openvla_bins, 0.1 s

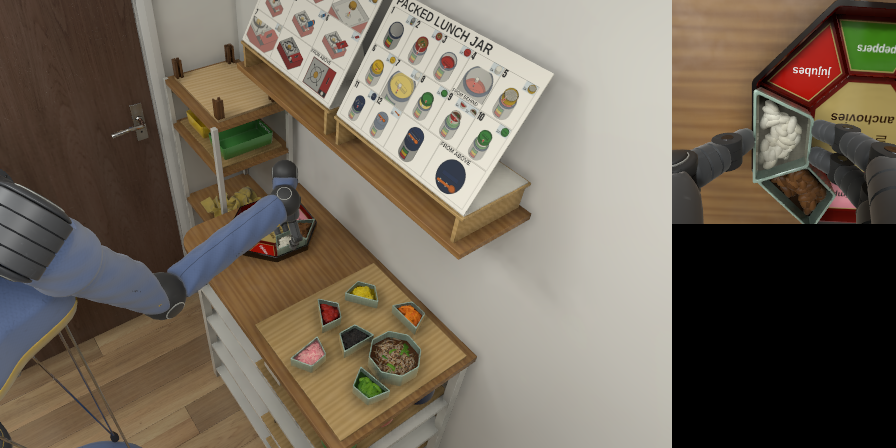R -158 40 1849, -4 72 69, -52 -60 60, 54, tips 0 -40 177, 15 36 178, -15 36 178. Base. Camera 1369, 4 -72 -69

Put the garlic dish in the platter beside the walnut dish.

128 130 130 128 128 128 65 128 128 128 128 128 128 128 128 128 128 128 128
